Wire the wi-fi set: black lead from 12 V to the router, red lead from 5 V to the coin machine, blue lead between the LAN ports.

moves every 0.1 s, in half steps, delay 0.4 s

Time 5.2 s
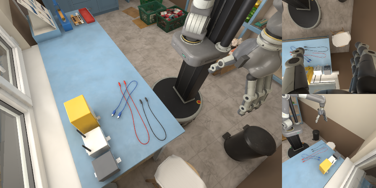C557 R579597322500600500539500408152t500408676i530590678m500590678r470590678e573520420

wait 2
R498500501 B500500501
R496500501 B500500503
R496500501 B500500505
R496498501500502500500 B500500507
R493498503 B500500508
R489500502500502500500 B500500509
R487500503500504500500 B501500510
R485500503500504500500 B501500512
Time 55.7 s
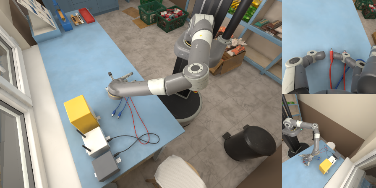C557 R456699402484571569591483538020t500478657i530625657m500521660r470624657e560616350

Ri500493505r500492506
Rt500503500i500497502m500497500r500492506
Rt500503500i500499501m500497500r500492505
Rt500503499m500497500r500492505
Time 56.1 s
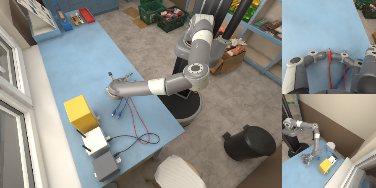C557 R457699402484571569591484538011t500481656i530614666m500515657r470619662e561615349

Rt500504499m500496499r500492505
R500504500t500504499i500501499r500492505
Rm500495499r500492505
R500506500t500504499m500495498r500492505
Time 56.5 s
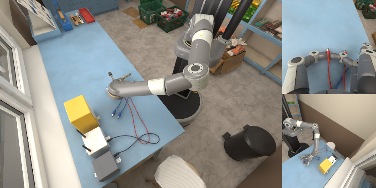C557 R458699402484571569591483538006t500483656i530606671m500513657r470613666e561615349

Rm500494498r500492505
Rt500504498m500494497
Rr500492505
Rm500493497
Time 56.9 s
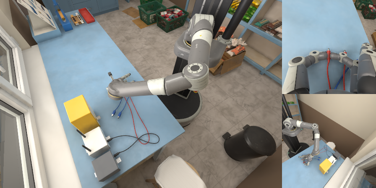C557 R458699402485571569591482538005t500484657i530605672m500513658r470612667e561615349

hold
hold
hold
R500488500t500508496i500506496m500488493r500492505
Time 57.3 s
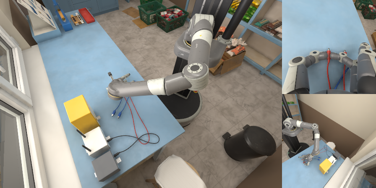C557 R458699402485571569591482538005t500485657i530603673m500513659r470612667e560615349

R500476498500498502500t500512494i500507496m500482489
R498464491500490502500t500513493i500506496m500481487r500492505
R494456480500480502500t500510495i500503498m500484491r500491504
R491462467500466500500t500507496i500499501m500490494r500491504
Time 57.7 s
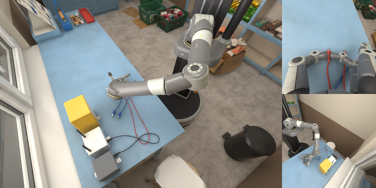C557 R458699402485571569591482538005t500484657i530603673m500513659r470611667e561615349

R489476457500456500500i500497502m500491495
R489486450500452500500i500499501m500490495r500497502
R489490450500450500500t500509495m500488493
R488492452500450498500t500510494m500486492
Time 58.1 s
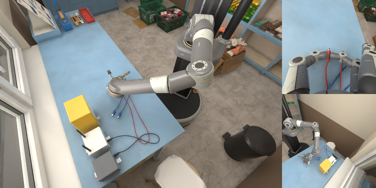C557 R456690399477571566586483548004t500485658i530609670m500512659r470599674e567608348

R488492452500450498500t500511493m500484490
R486492452499452498500t500513492m500482489
R486496452499452498500t500514491m500480487
R488500452500450500500
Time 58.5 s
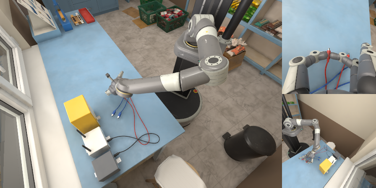C557 R453688388455572554562482576004t500485658i530607671m500512659r470595676e577600347

R488502452500450500500
R488502454499452498500
R486506454499452498500
R486506452500450498500
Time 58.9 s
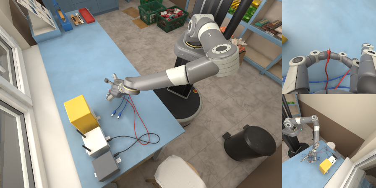C557 R450686377440573534530481594004t500485659i530607671m500512659r470594677e577586350

R487506450500450498500
R483506449499450498500
R477508448499452498500
R467508447499462498500e414482560
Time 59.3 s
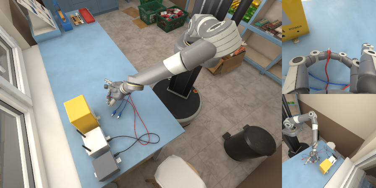C557 R447688366432573511494480598004t500485659i530607671m500512659r470594677e564568360

R461512454499474498500e431502542
R464514467499484498500e447512525
R470512479
R478510487
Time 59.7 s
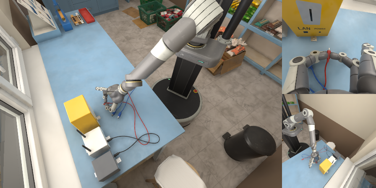C557 R443689354433573487460479589004t500485659i530607671m500512659r470594677e546559373

R486508491t500513492m500482489
Rt500510494i500499500m500487493r500498500
R496500501t500507495m500490495
Ri500499501r500499500
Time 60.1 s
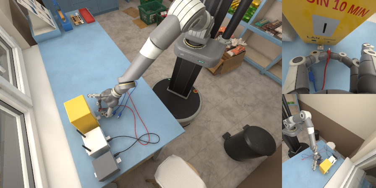C557 R436692346436574481451479585004t500485659i530607671m500512659r470594677e539563375

R500500500i500495502r500501500
Rt500507496i500495503
R500498500500498500500i500498501r500501500
R497496497500490502500i500497502
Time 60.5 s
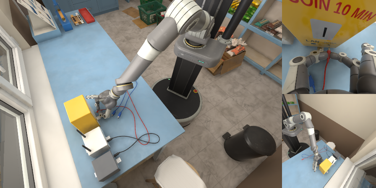C557 R434692346436574480451480585004t500485659i530606671m500512659r470592677e538563376

R493496496500486502500
R493496496500490500500t500508495i500498501m500489494
R493498494t500507496m500490495
R494500492
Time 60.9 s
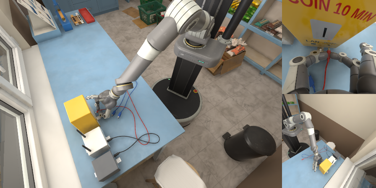C557 R434692346436574480450480584004t500485659i530603673m500512659r470594677e536563377

R493502494
R491500496t500508495i500499500m500489494
R491498496t500509495m500487493
R491498494t500511493i500499500m500485491r500501500
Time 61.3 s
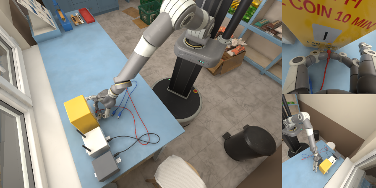C557 R433691344437574476445479581004t500485659i530600675m500512659r470594677e533562380

R491498494t500512493i500497501m500483490
Rt500513492m500481489
Rt500515491i500497501m500480487
Ri500498501
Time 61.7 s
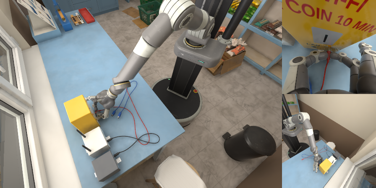C557 R432692344437574476445479581004t500485659i530599675m500512659r470594677e533563380

Rt500515490r500500499
Rm500481489
hold
R498498500
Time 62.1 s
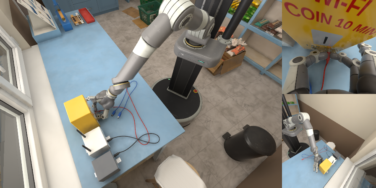C557 R431692343437574476445479581004t500484659i530596676m500511658r470595677e533563380

R503498503
R509500506
R512500509t500514490i500499500m500484491r500499501
R513500507t500511492i500497501m500489495r500497501
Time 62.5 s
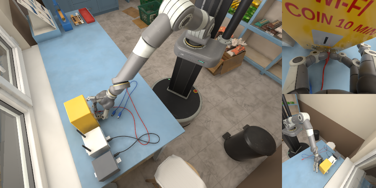C557 R431692343437574476445479581003t500484660i530595676m500511658r470595676e533563380

R509500504t500509494i500498501m500493497
R505500503r500499501
Ri500501500r500501500
Rt500508494m500492496
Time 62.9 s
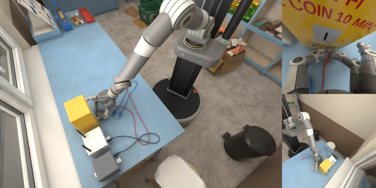C557 R433692345437574476445480581003t500484660i530594677m500511658r470594676e534562380

hold
hold
R498500500503500495500
R497500497507500487500
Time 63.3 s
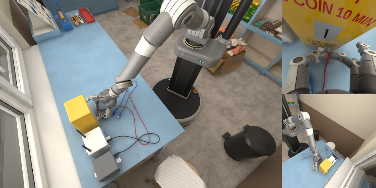C557 R434692345437574476445479581004t500485659i530594677m500512659r470593677e534561380

R495498497510500484500t500508494i500500499m500490495r500501499
R494498499512500484500
R495498497512500484500t500510493i500501499m500487493
R495500497512500484500t500508494i500501500m500489494
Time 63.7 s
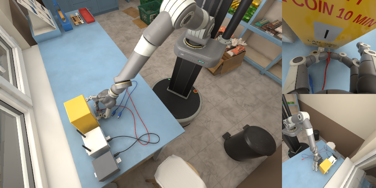C557 R434692345440577478444480580004t500485659i530594677m500512659r470593677e533561381

R495500497510502484500t500507495m500490495
R497500497509502486500
R491500496509500488500t500508495
R486500491t500509495m500487493
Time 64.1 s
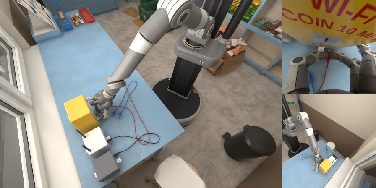C557 R433692345450585485442479579004t500485659i530594676m500513660r470594676e530562383

R484500490t500510494m500485492
R482500488t500512493m500483490
R478500487t500513492m500482489
R475500484t500514490m500480487
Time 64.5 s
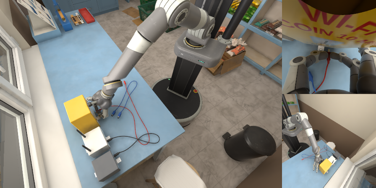C557 R433692345452587486440480578004t500485659i530595676m500513660r470594676e529562384

R471500483
R468500480t500515490m500479487
hold
hold
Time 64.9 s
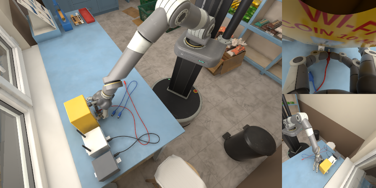C557 R433692345452587487442480579004t500485659i530595676m500512660r470594676e529562384

hold
R469500483
R475500486506498491500
R484500490506498493500
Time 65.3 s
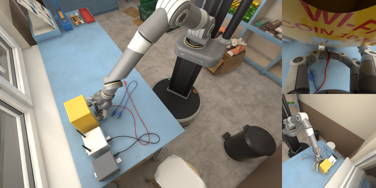C557 R434692345453587487442481579004t500485659i530595676m500512660r470594676e529562384

R494500499506500493500
R509500504
R518500510504504491500t500514491m500481489r500500501
R518500510t500511493i500498501m500486493r500498501
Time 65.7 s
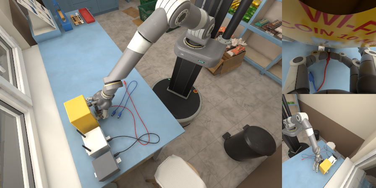C557 R433692344451586485441480578004t500485660i530595676m500512660r470594676e529562384

R515500507501502496500t500508494m500490495
R511502505i500499500r500499500
R509502504
R503500503498500500500i500501499
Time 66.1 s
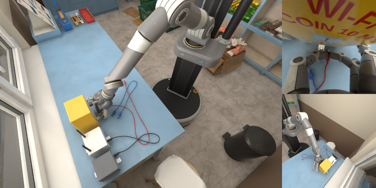C557 R435692346453587487441480579003t500485660i530594677m500512660r470594676e530560384

hold
R500500502
hold
hold
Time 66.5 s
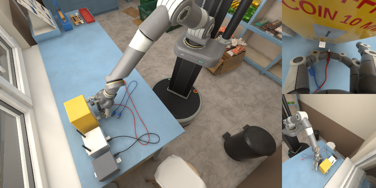C557 R437692346454588487442481579004t500485659i530593677m500512660r470593677e531560385

R495500497502502500500
R487500493504504499500
R486500491504504499500
R486498491504504499500
R487498493504502499500
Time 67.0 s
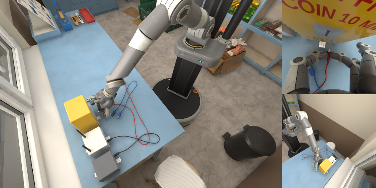C557 R437692347454588487442481579004t500485659i530594676m500512660r470593676e531560384

R484498490505502497500t500510494i500501500m500488493r500501500
R484498488t500511493m500486492
R482498488t500512492m500484490
R482496488t500514491m500482489
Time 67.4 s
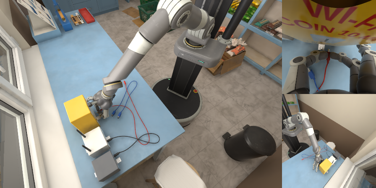C557 R434692345453588490444479580004t500485659i530594676m500512660r470593676e531563382

R480496487t500515490m500480487
R477496484m500479487
R475496484
R472496481
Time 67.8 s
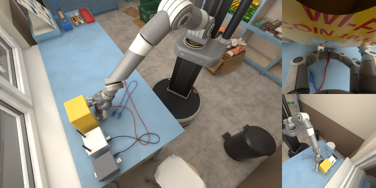C557 R433692345450586488445479581004t500485659i530595676m500512660r470594676e531563381

R468496480
hold
hold
R472496481
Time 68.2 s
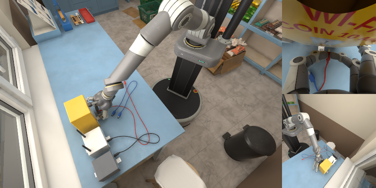C557 R434692345451586489446480582003t500485660i530595676m500512660r470594676e532563380

R475498484508498492500
R484498490506498493500
R497498497506500493500
R511498505506504491500
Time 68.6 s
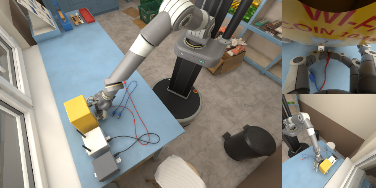C557 R434692345451586489446479582003t500485660i530595676m500512660r470594676e532563380

R520500511504504493500t500514490i500499500m500481488
R518500512t500511492i500498501m500487492r500498501
R514502509501502496500t500508494i500498501m500490495
R511502507500502498500r500499500
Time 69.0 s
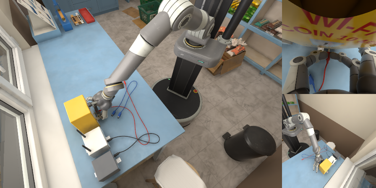C557 R433692344449585488445479581003t500485660i530595676m500512660r470594676e533563380

R507500504i500501500
Rr500501499
hold
hold
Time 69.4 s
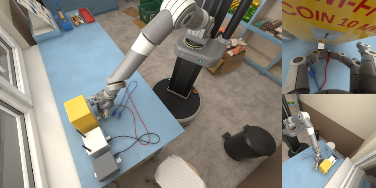C557 R437692346451587490446479582004t500485660i530593677m500512660r470593677e534561380

R493500496
R485498494502500499500
R483498492503500497500
R485500494503500495500
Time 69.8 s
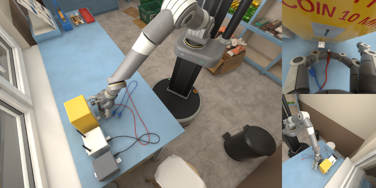C557 R437692347451587490446479582004t500485659i530595677m500512660r470593676e534561380

R485500494503500495500
R483502492t500509494m500489493r500501500
R484506490506502491500t500508495m500490494
R484504490t500510494m500488493
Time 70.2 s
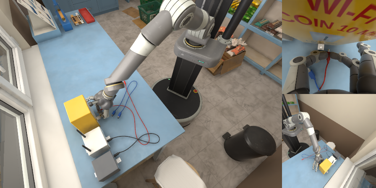C557 R434692345452587491446479582004t500485659i530595677m500512660r470594676e533562380

R482504490t500511493m500486491
R478504489t500512492m500484490
R475504486t500514491m500482488
R473504485t500515490m500480487
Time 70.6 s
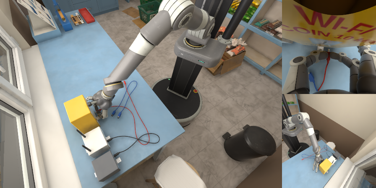C557 R433691345450586489446479581004t500485659i530595677m500512660r470595676e532563381

R469504483m500479486
R465504482
hold
hold
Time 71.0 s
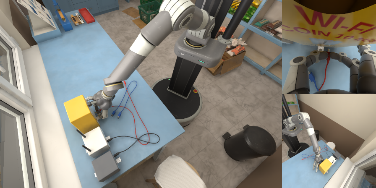C557 R433691345451586490447480582004t500485659i530595677m500512660r470595676e532563380

R467502484508496492500
R472502487
R484502490506498491500
R497500497506502493500
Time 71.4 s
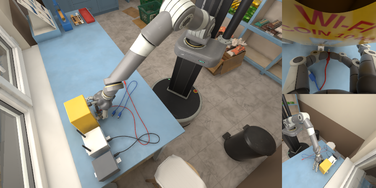C557 R434691345451587490448480583003t500485660i530595677m500512660r470595676e532563380

R509500504504504491500
R521500509504504491500t500515490m500483490r500499500
R518498512503504497500t500511492i500498500m500488494r500498501
R517500508t500509494m500492497r500498501
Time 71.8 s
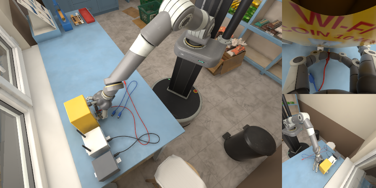C557 R432691345448585488446479582003t500485660i530595677m500511659r470595676e533563380

R513500505i500499500
R507500504i500501500r500501500
R503500503500500500500
hold
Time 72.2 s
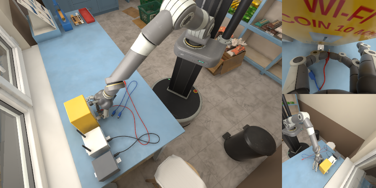C557 R436691346450586490448479583003t500485660i530593677m500511659r470594677e535561380

hold
R504500511498500501500
R509502523496500501500
R515506534496500501500
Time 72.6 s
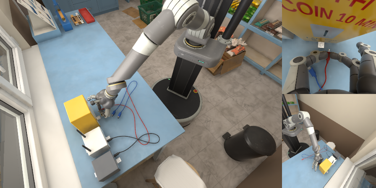C557 R437691347450586490448479583003t500485660i530594677m500512660r470594677e535561379

R517510543495498503500
R518514547495498503500
R518518545496500501500t500509494i500501499m500489494
R515520534496500501500t500508494m500490494
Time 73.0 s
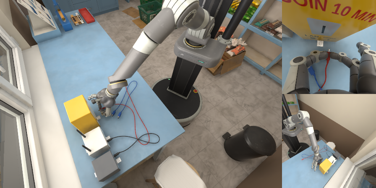C557 R438692350450586489448481583003t500485660i530594677m500512660r470594677e535558382

R512520521
R507518512
R505514505t500506496m500492496
R503510503t500502499m500497499
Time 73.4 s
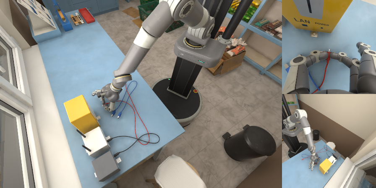C557 R442695360448584485448482583003t500485660i530594677m500512660r470594677e532556388

Rt500499500m500501500
Rt500498500m500502500
Rt500496500m500504500
Rt500495500m500505500
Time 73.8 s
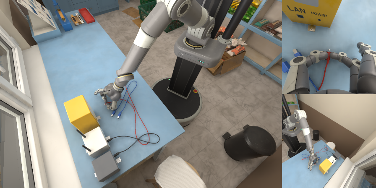C557 R443698362448584485447482583004t500485660i530595676m500512660r470596676e531557387

Rt500491499i500514493m500508500r500510495
Rt500493499i500520489r500523486
Rt500496499i500517490r500522486
Ri500516489r500519486
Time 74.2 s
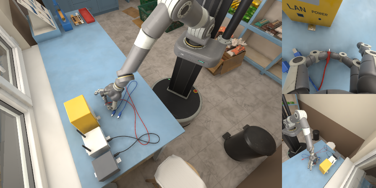C557 R444698362447584485447481583008t500483660i530595676m500514660r470596676e531557387

Rt500499500i500512491
R500500500t500499500i500510492
R500498500498500501500
R502484500494498509500t500499500
